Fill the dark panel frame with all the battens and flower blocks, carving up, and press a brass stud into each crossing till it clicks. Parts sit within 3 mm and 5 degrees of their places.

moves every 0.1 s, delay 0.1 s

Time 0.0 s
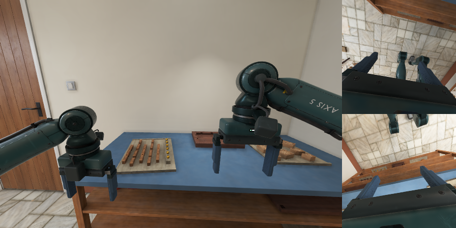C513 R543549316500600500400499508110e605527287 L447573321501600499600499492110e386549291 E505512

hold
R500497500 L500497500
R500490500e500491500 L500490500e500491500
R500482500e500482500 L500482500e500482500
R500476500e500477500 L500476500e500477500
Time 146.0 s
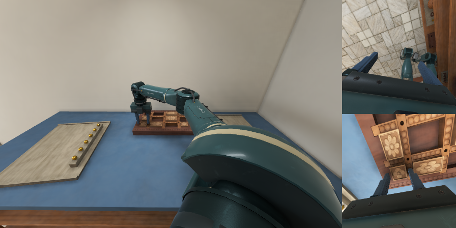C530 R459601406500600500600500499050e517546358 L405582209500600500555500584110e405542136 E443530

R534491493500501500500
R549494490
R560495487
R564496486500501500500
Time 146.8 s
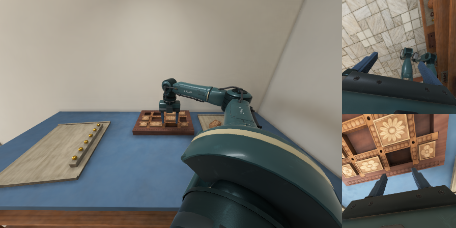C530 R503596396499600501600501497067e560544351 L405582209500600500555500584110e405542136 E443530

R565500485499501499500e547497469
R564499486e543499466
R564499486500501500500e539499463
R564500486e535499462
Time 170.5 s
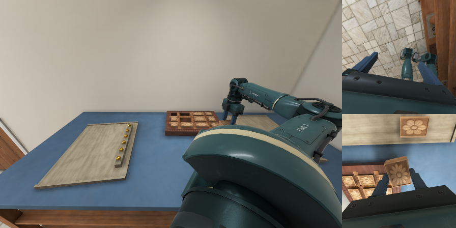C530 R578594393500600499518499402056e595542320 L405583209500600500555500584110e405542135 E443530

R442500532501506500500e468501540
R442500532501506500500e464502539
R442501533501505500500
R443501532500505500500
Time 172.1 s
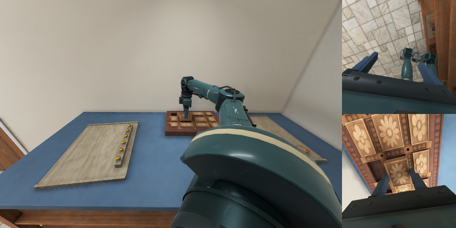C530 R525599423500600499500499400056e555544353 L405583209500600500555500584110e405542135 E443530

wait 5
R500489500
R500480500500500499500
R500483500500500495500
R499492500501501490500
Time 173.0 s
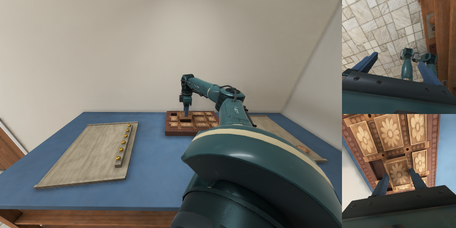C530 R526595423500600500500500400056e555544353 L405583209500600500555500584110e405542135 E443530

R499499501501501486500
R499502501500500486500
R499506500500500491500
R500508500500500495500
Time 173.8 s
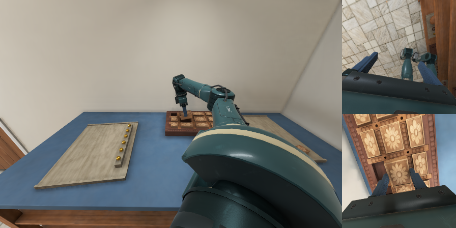C530 R525596423522598500499500400056e548544356 L405583209500600500555500584110e405542135 E443530

hold
hold
hold
hold
hold
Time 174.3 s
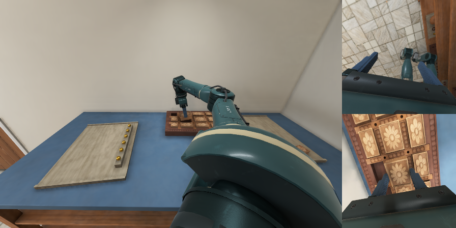C530 R525598423522598500499500400056e548544356 L405583209500600500555500584110e405542135 E443530

R500500500500500504500
R501501500500500508500
R503502499500500511500
R502502499500500512500
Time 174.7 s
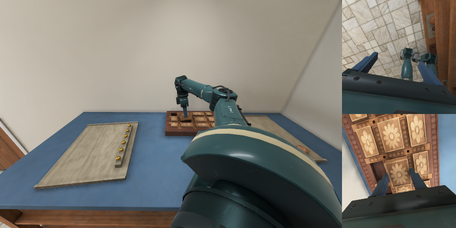C530 R525598423514599500499500400056e550544355 L405583209500600500555500584110e405542135 E443530

R502501500500500511500
R501500500500500508500
R501500500500500504500
hold
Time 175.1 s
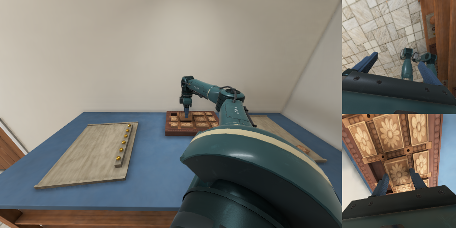C530 R526598423500600500499500400056e556544353 L405583209500600500555500584110e405542135 E443530

hold
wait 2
R500505500
R500509500
R500512500
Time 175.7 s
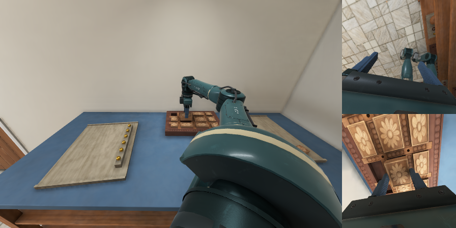C530 R526599423500600500499500400056e556544353 L405583209500600500555500584110e405542135 E443530

R500511500
R500512500
R500512500
R500508500
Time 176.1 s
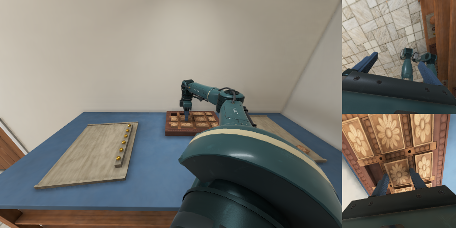C530 R526604423500600500499500400056e556545353 L405583209500600500555500584110e405542135 E443530

hold
hold
R500500500499500500510
R500500500499500500508
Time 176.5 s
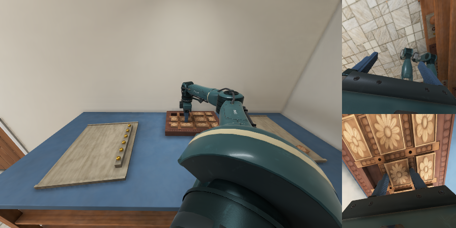C530 R526606423500600500499500400056e556546353 L405583209500600500555500584110e405542135 E443530

hold
R500500500
R500495500
R500485500
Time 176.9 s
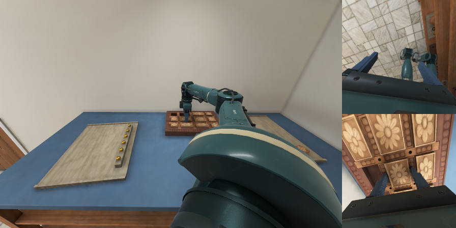C530 R526606423500600499499499400064e555546353 L405583209500600500555500584110e405542135 E443530

R504472498501500500521
R512463494500500499500
R527461487500501497500
R541465480500501495500
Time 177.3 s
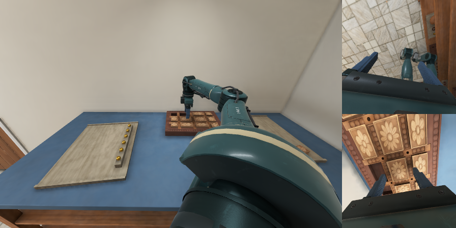C530 R529596422500600500499500400077e558544352 L405583209500600500555500584110e405542135 E443530

R553472474500501493500
R558479471500500493500e540501474 Le499500500
R559486469499500492500e539503472
R560492468499501492500e538503470
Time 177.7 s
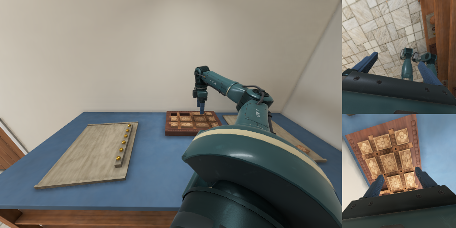C530 R549583411509600501498501400085e574542343 L405583209500600500555500584110e405542135 E443530

R561497469499501492500e536493465 Le501498499
R562501469499500493500e533480461
R560504469499500493500e530477458
R559507469500500492500
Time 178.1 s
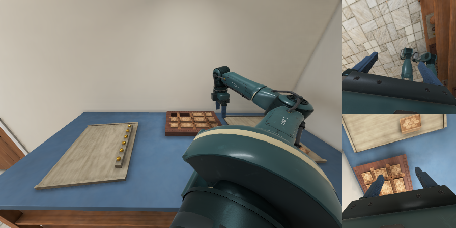C530 R575582398520598499497500400085e589539328 L405584209500600500555500584110e405542135 E443530

R557515471500501493500
R554522472499501494500
R544527477499500495500e512502473
R531530484500500496500e508507482
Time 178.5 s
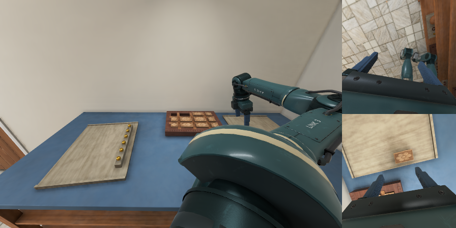C530 R599588385530595499497500400085e598535311 L405584209500600500555500584110e405542135 E443530

R518528491500500497500
R508520496
R502512499
hold
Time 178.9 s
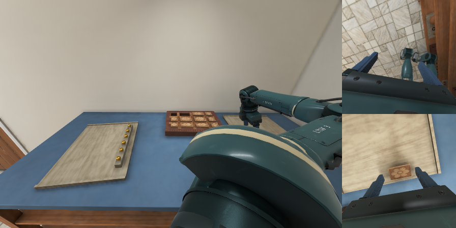C530 R609599380534594499497500400085e600537306 L405584209500600500555500584110e405542135 E443530

hold
hold
hold
hold
R499509500
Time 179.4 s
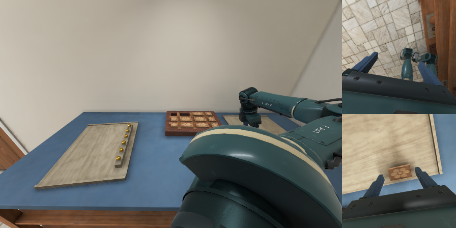C530 R609600380534594499497500400085e600537307 L405584209500600500555500584110e405542135 E443530

R499518500
R499520500
R500516500
R500509500
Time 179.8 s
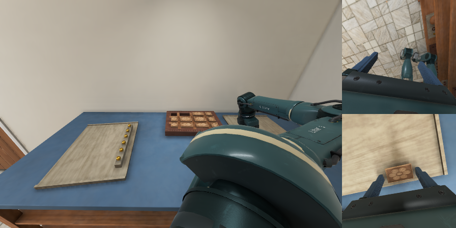C530 R608607380534594499497500400085e600538307 L405584209500600500555500584110e405542135 E443530

hold
hold
R500500500500500500480
hold
